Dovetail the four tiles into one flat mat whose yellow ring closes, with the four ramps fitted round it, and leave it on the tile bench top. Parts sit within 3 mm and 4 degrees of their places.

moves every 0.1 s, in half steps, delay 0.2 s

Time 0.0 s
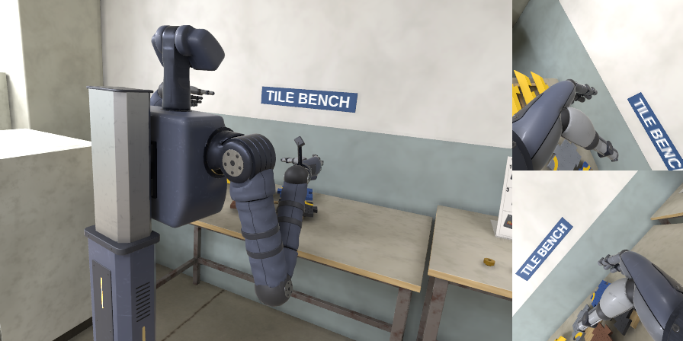C515 R544570547467505594594495533096t515488623i521606624m504606625r487607622l472604602e521631443 L450524625585506552553487416096t515512623i521394624m504394625r487393622l472396602e375581584

hold
R500494500 L500494500
R500482500e500482500 L500480500e500482500
R500464500e500464498 L500464500e500464500
R500452498e502454502 L500452498e500454502
R500448498e505456507 L500450498e503452504
R500452500e503458506 L500452500e503454504
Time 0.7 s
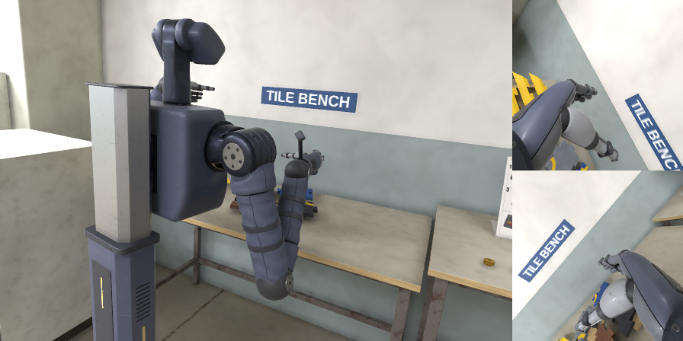C515 R544565547467505594594495533096t515488623i521606624m504606625r487607622l472604602e521627444 L450518625585506552553487416096t515512623i521394624m504394625r487393622l472396602e375577584

R500458500e500458500 L500458500e500458500
R500462500e497460496 L500462500e498462498
R500472500e492460489 L500472500e495468493
R500488500 L500486500
hold
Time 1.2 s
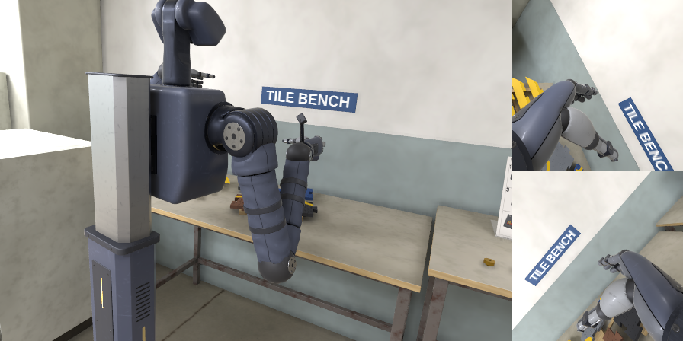C515 R544553547467505594594495533096t515488623i521606624m504606625r487607622l472604602e522616445 L450506625585506552553487416096t515512623i521394624m504394625r487393622l472396602e375565584

hold
hold
hold
R504500497496496499500t500505501i500496501m500495500r500495500l500497502 L505512495497504507500
R509504495489490496500t500512501i500488501m500488500r500488500l500491505 L511526494494508513500
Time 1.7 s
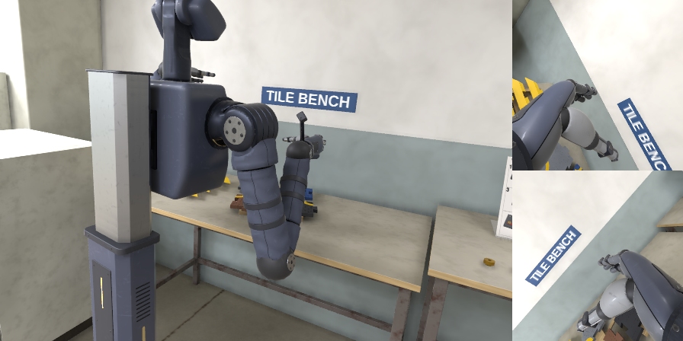C515 R544552547467505594594495533096t515488623i521606624m504606625r487607622l472604602e521613443 L451506625585506552553486416096t515512623i521394624m504394625r487393622l472396602e375563584

R517510493480484491500t500512501i500487501m500488500r500488500 L521542493491510520500
R521514493476480490500t500512500i500489500m500488500r500488500l501491504 L527554490490512526500
R523514490476478488500t500506501i500499500m500499500r500494500 L528562488488516530500
R523514490476476486500t501519500i500492500m500495500r500496500l500496502 L529564490488518530500e485492494
R521514491475476484500t500505500i500498500m500499500l500498501 L529564490489516532500
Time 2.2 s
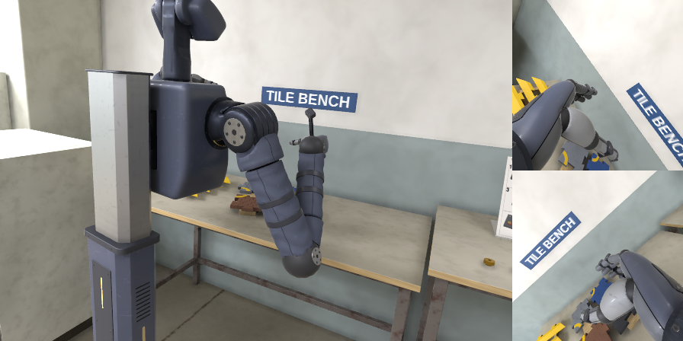C515 R547555546457521588589495545073t515503624i521590626m504591625r488591622l472594608e536607438 L455517623587524544548489413096t515512623i521394624m504394625r487393622l472396602e373563583

R523514490475478484500t501517498i500491500m500494499 L531564489491516532500
R523514490475478482500t499492500i500501500m500498500 L533564489493516531500
R521514491477476481500t499491500 L533564489493518533500
R521514493479476481500 L531564489493516533500
R521516493479478479500 L531566489495516533500
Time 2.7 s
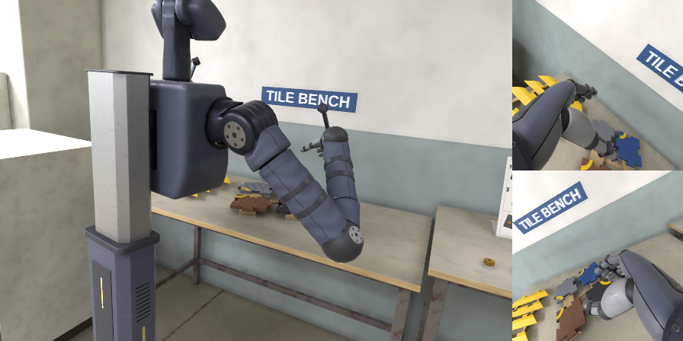C515 R553560542445547569576495564058t515513625i521585626m504588625r488589622l472591609e556592430 L463535619581552528536494407096t515512623i521394624m504394625r487393622l472396602e372562583

R519516493478478477500 L533566489497516533500
R519516493480476477500 L533566489497516533500
R519516493482476476500 L534566487499518535500
R519516491482476476500 L534566487501518534500
R517516491484478476500 L534566487501516532500
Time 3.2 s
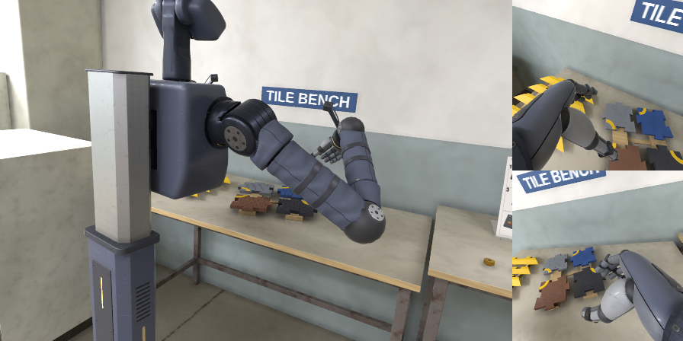C515 R558566540444569545559496580067t514506625i521587626m504588625r488589622l472591609e566579430 L471554615564575515522500402096t515512623i521394624m504394625r487393622l472396602e379564585

R517516491486478474500 L534566487503516532500
R517516493486476474500 L534566487505516534500
R517516493486476474500 L534568487505516534500e538508508
R517516491488478472500 L534568485505516532500
R517516489491478471500 L534566485507516531500
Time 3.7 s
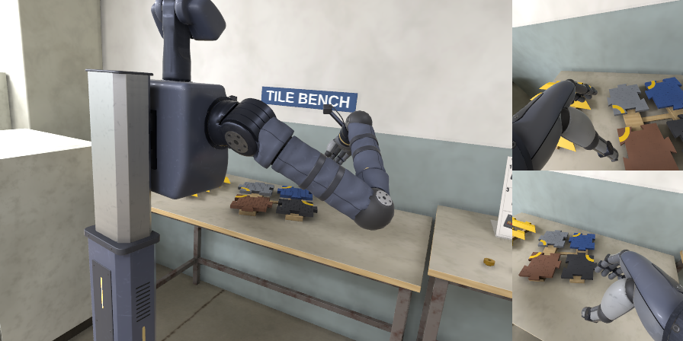C515 R563571536454586522539497592067t514506625i521587626m504588625r488589622l472591609e571573434 L480573611539591509505508400096t515512623i521394624m504394625r487393622l472396602e389567587

R515516490491476471500 L532562485509516529500
R515518492491476471500 L528556488508514527500
R515518492493478471500 L521544491507510519500
R515518490496478472500 L513528494504506514500
R512518488498476472500 L505514495
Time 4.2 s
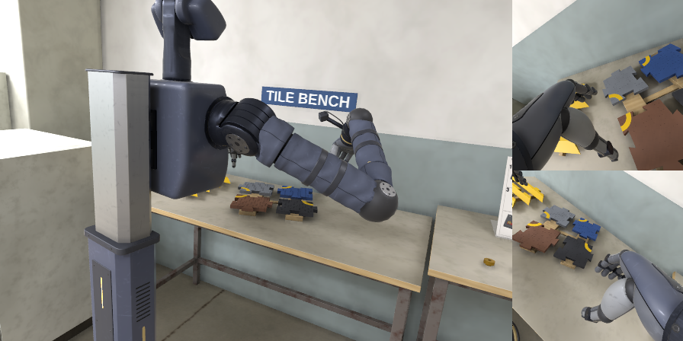C515 R568576533476597507518498598067t514506625i521587626m504588625r488589622l472591609e574569436 L487590608515598512489514402096t515512623i521394624m504394625r487393622l472396602e400571588

R515518490497476470500 L502504498502502502500
R515518490497478470500
R514518488499478470500
R514520488501476469500
R514520488504476471500
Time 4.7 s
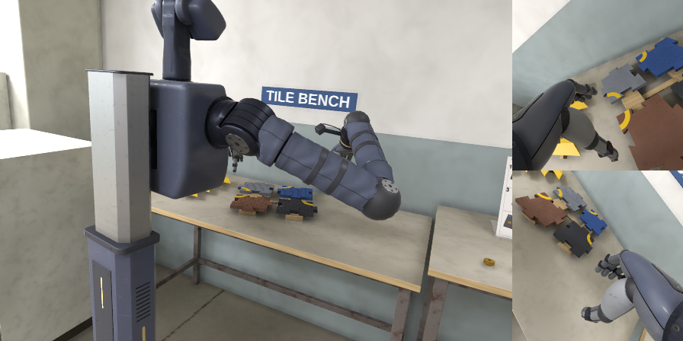C515 R573581530503600501496499600067t514506625i521587626m504588625r488589622l472591609e574567434 L488592607511598514486515402096t515512623i521394624m504394625r487393622l472396602e402572588

R514520488504476471500
R516520485506478471500
R514520486508478472500
R514520486508476472500
R516522485508476472500
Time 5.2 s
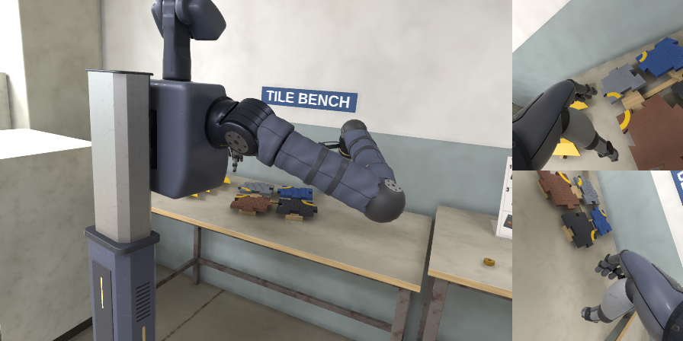C515 R578586527529595508474500597067t514506625i521587626m504588625r488589622l472591609e573565427 L488592607511598514486515402096t515512623i521394624m504394625r487393622l472396602e402572588

R516522485510478472500
R516522485512478472500
R516522485512476474500
R518522485514476474500
R518522485514478476500
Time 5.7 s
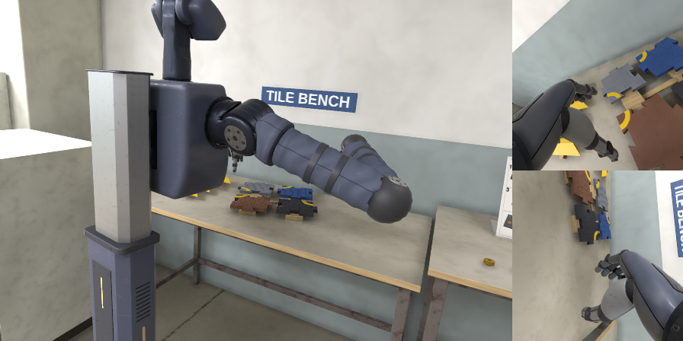C515 R583592524549584524454501589067t514506625i521587626m504588625r488589622l472591609e571560415 L488592607511598514486515402096t515512623i521394624m504394625r487393622l472396602e402572588

R516520485515478477500
R514518486515480479500
R511516490512484484500
R507510493507490491500
R506506497503496495500
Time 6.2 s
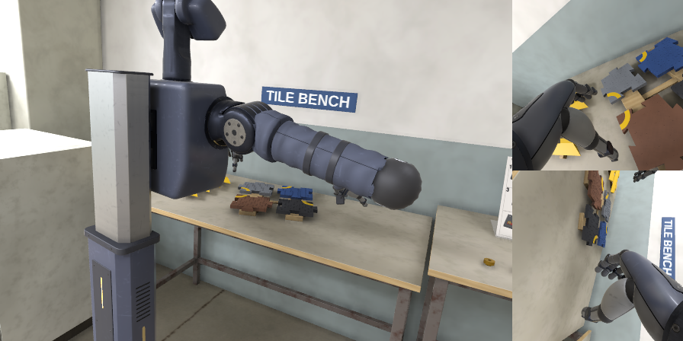C515 R588597521558567545438502578067t514506625i521587626m504588625r488589622l472591609e569549404 L488592607511598514486515402096t515512623i521394624m504394625r487393622l472396602e402572588

hold
R500500500
hold
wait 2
B500500503
B500500514
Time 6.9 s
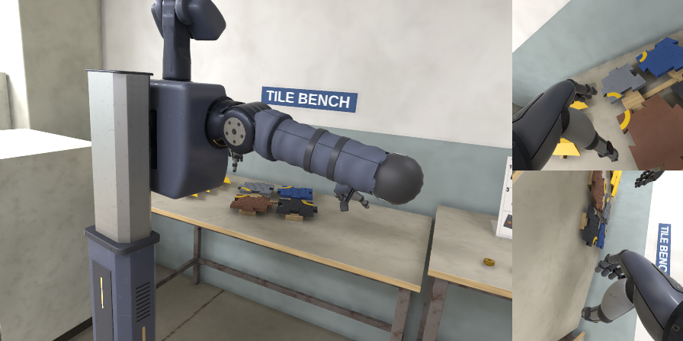C515 R589597520559564548435502576067t514506625i521587626m504588625r488589622l472591609e568547403 L488592607511598514486515402096t515512623i521394624m504394625r487393622l472396602e402572588

B500500529
R498500502 L496500503 B500500544
R497498505 L494500503 B500500556
B500500566
B500500571
